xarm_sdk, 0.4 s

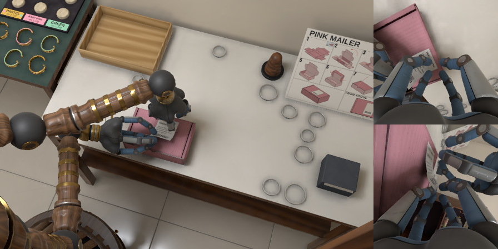R 583 -182 921, 51 -82 -25, -34 -46 82, 15, tips 0 -10 180, 24 1 179, 0 25 179, -12 3 179. L 698 -190 917, 10 1 -99, 78 62 8, 33, tips 0 26 179, 27 0 179, 0 -26 179, -27 0 179. Base. Camera 185 -604 2301, 34 23 -91, 54 -84 -1
right.set_servo_cartesian([582.6, -182.5, 921.4, 106.9, -30.7, 22.9])
right.set_gripper_position(65)
right.move_thumb(0.0, -10.0, 180.1)
right.move_index(24.4, 0.5, 178.9)
right.move_middle(0.3, 24.6, 179.1)
right.move_ring(-11.9, 2.8, 178.6)
left.set_servo_cartesian([698.4, -190.5, 916.5, 175.2, 3.4, 128.4])
left.set_gripper_position(144)
left.move_thumb(0.0, 26.4, 178.8)
left.move_index(27.0, -0.2, 178.9)
left.move_middle(0.1, -26.4, 179.2)
left.move_ring(-26.5, -0.2, 178.7)
base.move(0.0, 0.0, 0.0)

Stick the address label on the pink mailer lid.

right.set_servo_cartesian([581.2, -184.3, 921.4, 107.0, -30.6, 23.8])
right.set_gripper_position(59)
right.move_thumb(-0.5, -8.1, 179.4)
right.move_index(24.3, 0.5, 178.8)
right.move_ring(-11.6, 2.0, 178.5)
left.set_servo_cartesian([693.3, -192.6, 888.4, 175.8, 3.0, 128.4])
left.move_thumb(0.0, 26.8, 178.9)
left.move_index(27.4, -0.2, 179.3)
left.move_middle(0.1, -26.8, 179.0)
left.move_ring(-26.8, -0.2, 178.8)
base.move(0.0, 0.1, 0.0)
